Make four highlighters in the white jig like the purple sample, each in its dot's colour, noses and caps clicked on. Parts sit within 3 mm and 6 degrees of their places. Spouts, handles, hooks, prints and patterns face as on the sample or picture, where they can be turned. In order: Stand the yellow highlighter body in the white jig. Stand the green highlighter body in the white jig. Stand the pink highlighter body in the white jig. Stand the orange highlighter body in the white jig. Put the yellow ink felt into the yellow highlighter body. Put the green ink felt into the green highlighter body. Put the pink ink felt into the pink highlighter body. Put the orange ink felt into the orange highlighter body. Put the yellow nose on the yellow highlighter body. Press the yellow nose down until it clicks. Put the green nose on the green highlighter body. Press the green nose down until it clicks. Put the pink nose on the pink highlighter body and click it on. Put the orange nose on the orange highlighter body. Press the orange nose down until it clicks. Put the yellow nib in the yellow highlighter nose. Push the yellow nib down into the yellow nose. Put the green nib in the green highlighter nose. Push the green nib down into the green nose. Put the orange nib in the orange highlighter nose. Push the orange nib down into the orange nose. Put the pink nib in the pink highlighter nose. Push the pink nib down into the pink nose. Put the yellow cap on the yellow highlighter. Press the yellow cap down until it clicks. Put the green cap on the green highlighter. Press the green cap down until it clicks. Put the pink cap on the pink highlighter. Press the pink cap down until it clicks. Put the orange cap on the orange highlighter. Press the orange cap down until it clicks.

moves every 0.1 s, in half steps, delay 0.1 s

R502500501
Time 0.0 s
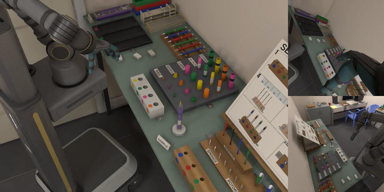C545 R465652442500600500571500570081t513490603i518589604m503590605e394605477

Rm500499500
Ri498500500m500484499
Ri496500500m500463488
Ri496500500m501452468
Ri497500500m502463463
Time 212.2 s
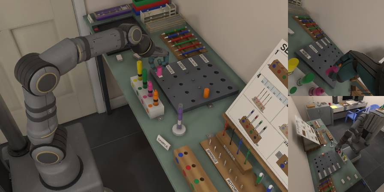C545 R510677464501600501592499540008t513524604i513553605m506537558e433620396

R482492482
R482490482e479496484
R482490482e483496480
R481492481
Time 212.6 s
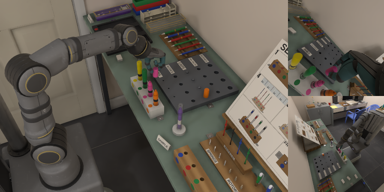C545 R507675461500600500592499540008t513524604i513553605m506537558e427619395

R479498476
R481506476
R486508484
hold
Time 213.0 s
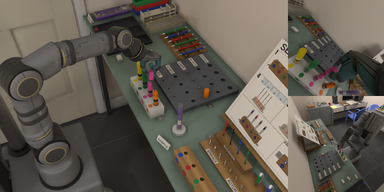C545 R503676457500600500592500540008t513524604i513553605m506537558e423619391

R499502497
hold
hold
R502506501
R504516502
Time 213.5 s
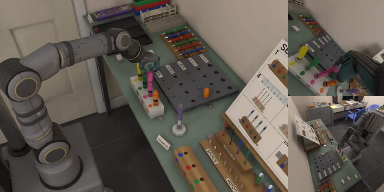C545 R502676457500600500592500540008t513524604i513553605m506537558e422619391

R502526501
R502532501
R501532498
R501528498
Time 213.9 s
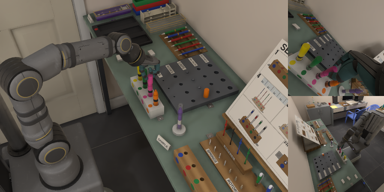C545 R502681457500600500592500540008t513524604i513553605m506537558e423619391

R501516498
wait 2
Rt501502500i500497499
Rt500501500i500499500
R503498499t500499500i500501500
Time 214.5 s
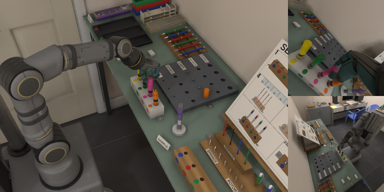C545 R502683457500600500592500540008t513524604i513553605m506537558e424619391

R503494499t500499500i500502500
R501478498t500498500i500502500
R496464498t500497500i500503500
R480470492i500503500
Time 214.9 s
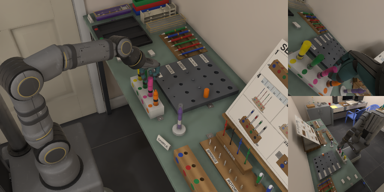C545 R502682457500600500592500540010t513523604i513555605m506537558e423619391

R464486486i500503500m500500502e476502472
R469502486m500499503
R484512492t500499500i500502500m500500504
R497518496
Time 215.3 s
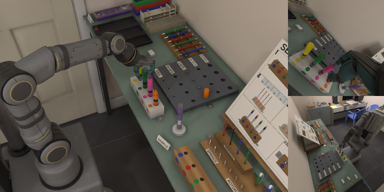C545 R497679455500600500592499540014t513520604i513558605m506536559e420619387

R500522500
R503524499
R503526499i499503501
Ri499505502
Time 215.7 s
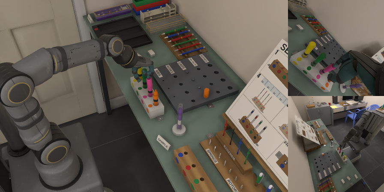C545 R497680455502600502592498540014t513520604i514556604m506537562e419619387

R501526498
Ri499507502
hold
Ri498508502
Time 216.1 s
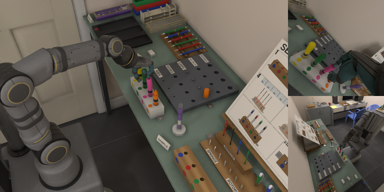C545 R497680455502600502592497540014t513520604i513556604m506537562e419619387

Ri498508502
Ri499508503
Ri499508503e518500496
R502526496i499508502e526500489
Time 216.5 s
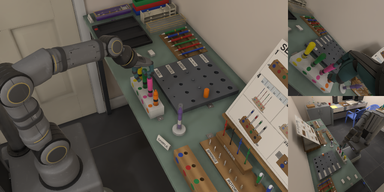C545 R497679455503600502592497540015t513520604i512558605m506537562e419619387

Re529500488
Ri500506501e528500490
Re528500490
Re530502491
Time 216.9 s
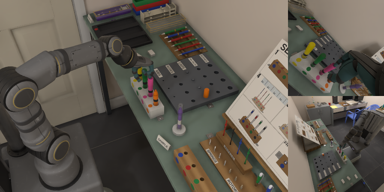C545 R497679455503600503592496540016t513520604i512561606m506537562e423619383

Ri500504501e530502491
Re531504489
Ri500504501e533504488
Re536506487
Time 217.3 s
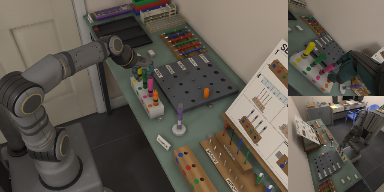C545 R497679455503600503592496540016t513520604i512560606m506537562e427620379

Ri500503501e540506484
Re543510482
Re550514478
Re558520476
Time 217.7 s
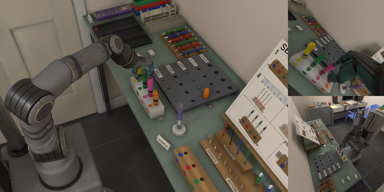C545 R497679455503600503592497540016t513520604i512559606m506537562e434621375

Re565524475
Ri500504500e572532474
Re578540475
Re584548476
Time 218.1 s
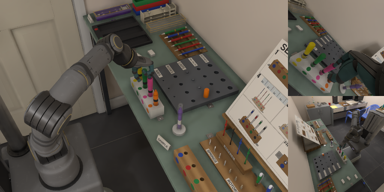C545 R497679455502600503592497540015t513520604i513559605m506537562e445626369

R501522498i500504501e581550483
R501510498e556536493
R505494498i500504502e529518501
R521472499e512504508
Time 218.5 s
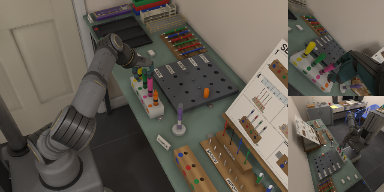C545 R497680455502600502592498540016t513520604i513560605m506537562e458634365

R542456502e510500516
R578466507i500498499e520502526
R608492509i500496499e537512533
R628518510m500500501e553526537
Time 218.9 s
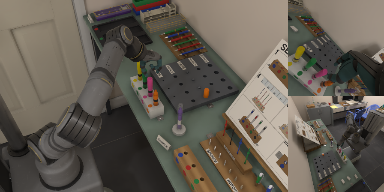C545 R506674456500600500592500540017t513520604i513562606m506537562e460635367

R632534510e559536538
R630542511e558542541
R628548510
R623556510
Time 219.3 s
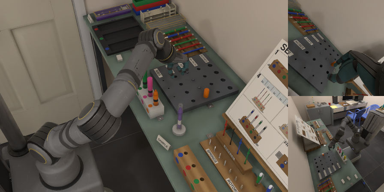C545 R529680458499600500592501540016t513520604i513559605m506537562e471641374

R619564510
R608576509
R591584507
R556580504
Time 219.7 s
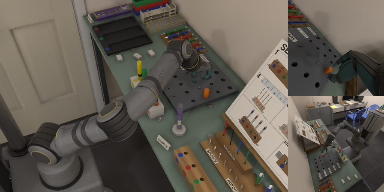C545 R550692460499600500592501540016t513520604i513559605m506537563e480651383

R524562501
R505534498
R501514498
hold
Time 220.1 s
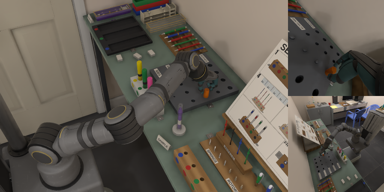C545 R555702460500600500592500540016t513520604i513559605m506537563e484657385

hold
Ri500499500
Rt500504500i500495500
hold
Ri500495500
Rt500504500i500494500
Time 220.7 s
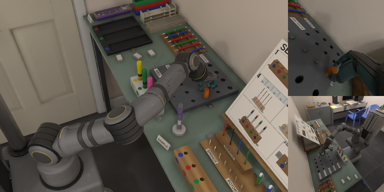C545 R555702460500600500592500540012t513522604i513556605m506537563e484658385

Ri500495500
Rt500499500i500497500
Rt500503499i501496498m500500499
Rm500500497
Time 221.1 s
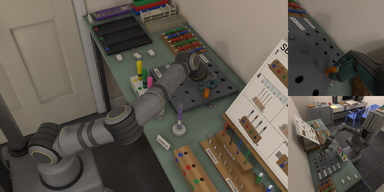C545 R555702460500600500592500540009t513523605i513553606m506537563e484658385

R491484495t501506499i501495499
R477456492t500506499m500500497
R452434484m500500497
R422428477
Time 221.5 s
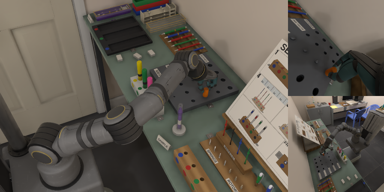C545 R554699459500600500592500539008t513524604i513552606m506537560e483656384

R401430469
R390436468e438436441
R387440466e435442444
R385442465
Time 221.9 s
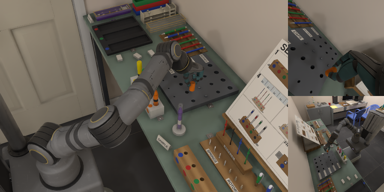C545 R538686455501600501592499539008t513524604i513552606m506537558e475646374

R383446464
R383450464
R400468471
R430488479
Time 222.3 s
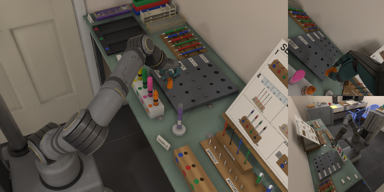C545 R517676449501600501592499539008t512524604i513552606m506537557e462638364

R461504489
R484504496499500502500t501504499
R496502498
hold
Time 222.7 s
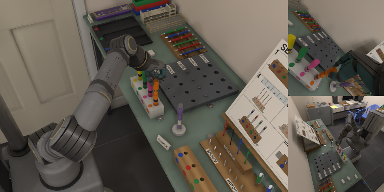C545 R507675446500600500592499540008t513524604i513552606m506537557e458637359

hold
hold
R502508501
R502516501
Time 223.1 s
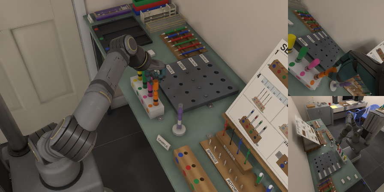C545 R507675446500600500592500539008t513524604i513552606m506537557e458637359

R502528501
R502532501e506506497
R503532499e506508497
R501526498e506506497
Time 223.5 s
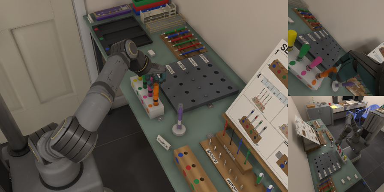C545 R507680446500600500592500539008t513524604i513552606m506537557e458638359

R500516500
hold
hold
hold
Rt501502500i500498500
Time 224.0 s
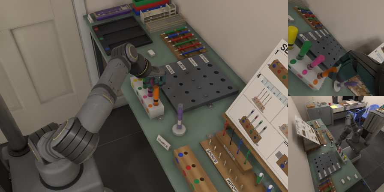C545 R507683446500600500592500539008t513524604i513552606m506537557e459638359

R501500498t500500501i500499500
R501498498t500499500i500501500
R503494499t500498500i500502500
R502482501t500498499i500503499
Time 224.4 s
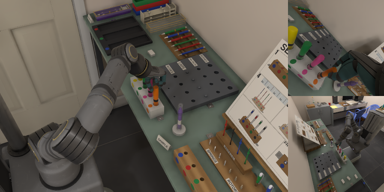C545 R507683446500600500592500539010t513523605i513552606m506537557e459638358

R498470499t500497500i500503500
R480474492t500496500i500507500m500500502
R464486483t500498500i500505500m500499503
R465502484
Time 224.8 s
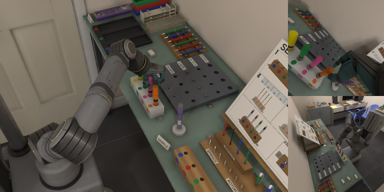C545 R505679445500600500592500540015t513519605i513557606m506537558e458638358

R482512491m500500503
R496518498
R501522498
R503526499i499500500
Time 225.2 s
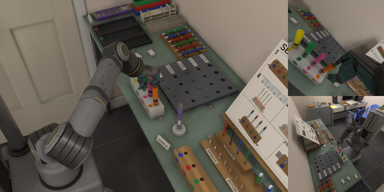C545 R502679444501600501592499540016t513519604i513559605m506536562e456638355

R501526498
R501526498
hold
hold
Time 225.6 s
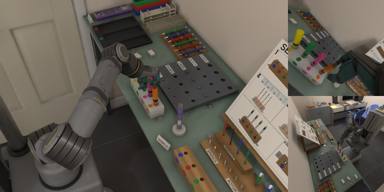C545 R502680444502600502592497540016t513519604i512558604m506536562e456638355

Ri500503502
hold
R501522498t500497500i500511503
R501510498t500491500i500519502
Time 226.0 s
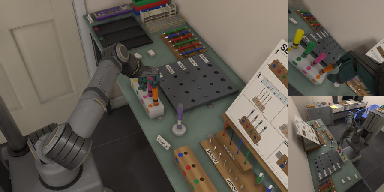C545 R502680444502600502592497540014t513519604i513554604m506536562e456638355

R503494499t500492500i500522502
R502464501i500520501
R504430502i500514499e504494513
R511404506i500498499e509488522
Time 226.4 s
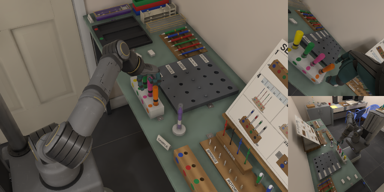C545 R502676443501600500592499539032t513511604i513576606m506536562e456638356

R524398510i500492500e511482535
R544406519i500491500e513478549
R559422526
R567444528
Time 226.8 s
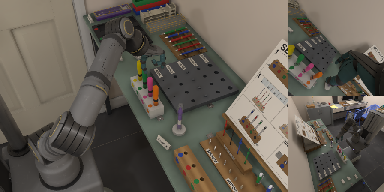C545 R507658446500600500592500540030t513511604i513569605m506536562e457635361

R561462525
R541480517
R520492508
hold
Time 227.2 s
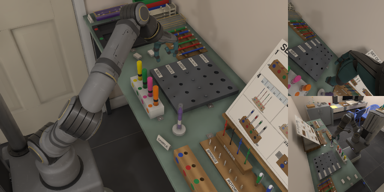C545 R516652450499600500592501540029t513511604i513568605m506536562e461633371

hold
hold
hold
hold
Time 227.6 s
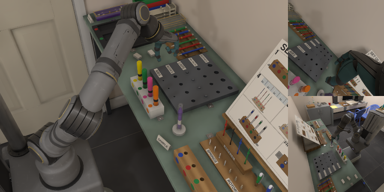C545 R517652450500600500592500540029t513511604i513568605m506536562e461633372

hold
hold
hold
hold
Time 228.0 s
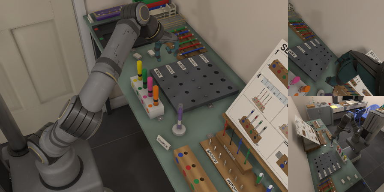C545 R517652450500600500592500539029t513511604i513568605m506536562e461633372

done
